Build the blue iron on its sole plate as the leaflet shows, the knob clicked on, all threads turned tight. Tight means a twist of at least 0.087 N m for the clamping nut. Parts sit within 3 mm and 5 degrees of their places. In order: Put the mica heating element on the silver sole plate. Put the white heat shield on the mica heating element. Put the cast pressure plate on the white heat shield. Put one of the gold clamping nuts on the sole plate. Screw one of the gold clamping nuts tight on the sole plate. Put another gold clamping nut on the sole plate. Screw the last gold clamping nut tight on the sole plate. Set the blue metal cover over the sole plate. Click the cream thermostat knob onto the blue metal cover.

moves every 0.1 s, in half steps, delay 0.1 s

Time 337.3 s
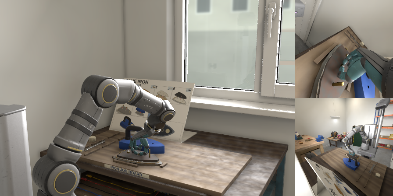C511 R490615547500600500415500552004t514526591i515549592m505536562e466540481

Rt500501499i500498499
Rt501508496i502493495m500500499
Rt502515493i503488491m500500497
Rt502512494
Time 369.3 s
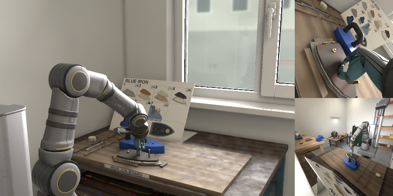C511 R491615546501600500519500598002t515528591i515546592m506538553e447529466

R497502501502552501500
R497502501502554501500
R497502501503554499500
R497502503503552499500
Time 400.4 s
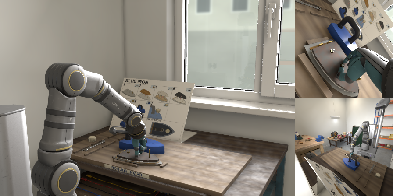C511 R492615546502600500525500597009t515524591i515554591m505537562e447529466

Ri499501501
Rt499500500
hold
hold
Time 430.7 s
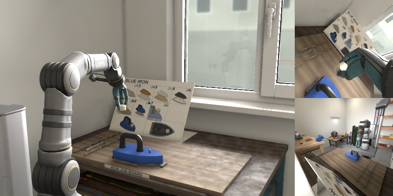C511 R476570562500600500543500591022t509521604i519554605m502558605e441528462

R619532388500518500500
R604572403t510543475m502481491
R585606423
R560628445
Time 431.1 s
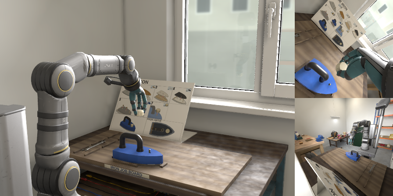C511 R494575546500600501551499586022t510521604i519554605m504558605e440528456

R541636465
R524620480
R513598490
R506564496t511543475i498472485
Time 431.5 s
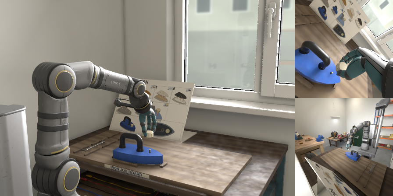C511 R500594540500600501551500586022t510521604i519554605m505558605e442528457

hold
hold
Rt507538480i499475488m500484493
Rt503532486i499479491m500488495
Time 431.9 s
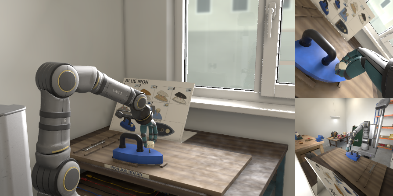C511 R500600540500600500551500586022t517521604i518555605m504556604e442528459

Rm500489496
Rt499532486
R502502501
R502506501
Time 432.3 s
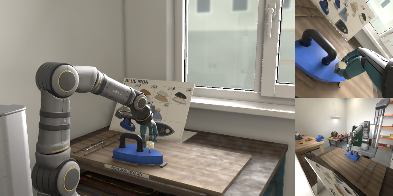C511 R500601540500600500551500586022t518521604i517556605m503556605e442528459

R502510501t498531487i500477491
R502510501
R502510501t497532487m501488495
R502510501
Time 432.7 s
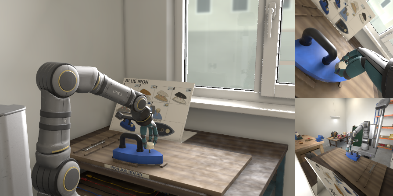C511 R500602540500600500551500586022t516521604i520555605m503557605e443528459

R502510501
R500510500
R500510500t504533486i496481492
R500512500t506535484i496480491m501485494
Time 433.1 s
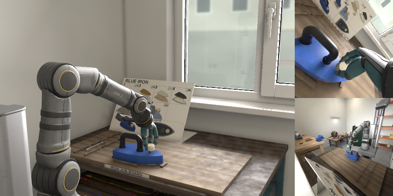C511 R500603540500600501551499586023t511520604i520553605m503558605e443528460

R502500501t507539481i497477489m501484493
Rt507541479i500475488m501484493
hold
hold
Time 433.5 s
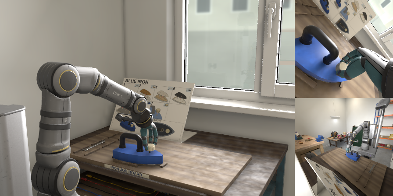C511 R501603540500600500551500586022t512521604i520553605m504557605e443528460

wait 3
R500502500
R500506500
R500508500t507540479i497475488
R500510500t508542477i497474487m500482492
R500508500t508543475i498473486
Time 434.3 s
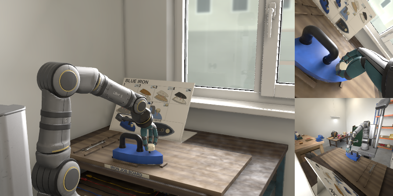C511 R500603540500600501551499586022t512521604i518554605m504558605e443528460

hold
R502506501t508543475
R502504501
R503504499
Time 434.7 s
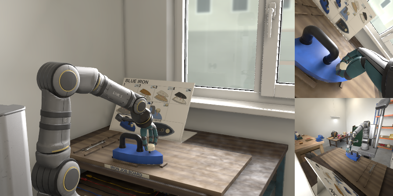C511 R500603540500600501551499586022t513521604i517554605m504557605e443528460

R503502499
R501500498
hold
R497500501
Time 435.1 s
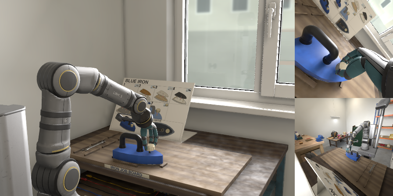C511 R501603540500600501551500586022t515521604i517555605m504557605e443528459

hold
Rt503538481i500475489m500485493
R499504502t501532486i500480492m500487495
hold
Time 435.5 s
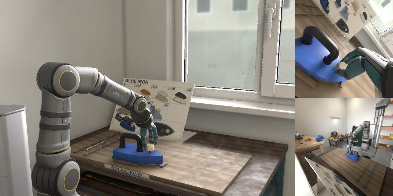C511 R500603540500600500551500586022t515521604i517555605m503557605e443528459

R501506503
Rt502536483i499476490m502485494
R502508501t502540479i499474488m502484493
R502506501t503543476i499471486m501482492
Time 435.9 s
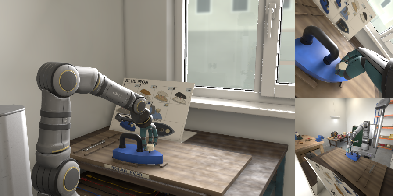C511 R500603540500600500551500586022t515521604i518555605m504557605e443528460

R501498503
R503496503
R504500502
R504506502
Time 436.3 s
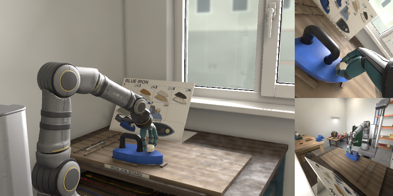C511 R500604540500600500551500586022t514521604i517555605m503557605e443528460

R502508501
R502512501
R502512501
R502512501
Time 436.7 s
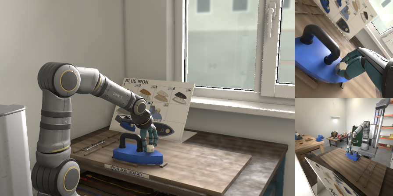C511 R500605540500600500551500586022t514521604i517555605m503557605e443528461

R502510501
R502510501
R502510501
R500512500
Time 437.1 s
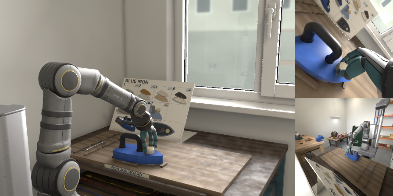C511 R500606540500600501551499586022t514521604i517554605m503557605e444528461

hold
R500514500t503543475i500472486
R500512500
R502510501
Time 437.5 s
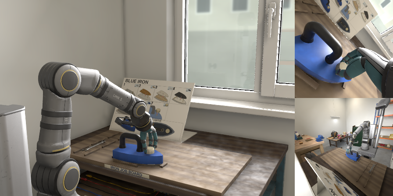C511 R500606540500600501551499586022t514521604i517554605m503557605e444528461

R500510500
R500508500
hold
R504500502500500500500
hold
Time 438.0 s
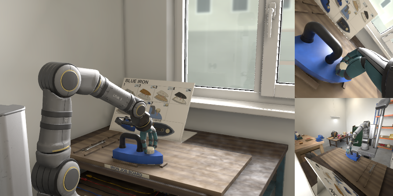C511 R500606540500600501552499586022t513521604i517554605m503557605e443528461

R504502502
hold
Rt503543475m501482491
R502506501
R502510501
R502516501
R504522502
R504526502
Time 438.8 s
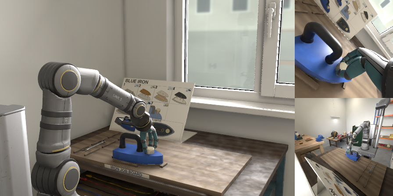C511 R500606541501600502552498586022t513521604i517554605m502556604e444528461

R502530501
R502530501t506544475i499472486m502485494
R502530501
R502532501
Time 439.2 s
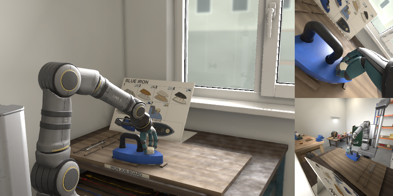C511 R500607541501600502552498586022t513520604i518553604m503556604e444528462

hold
hold
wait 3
R503502503500500500500
hold
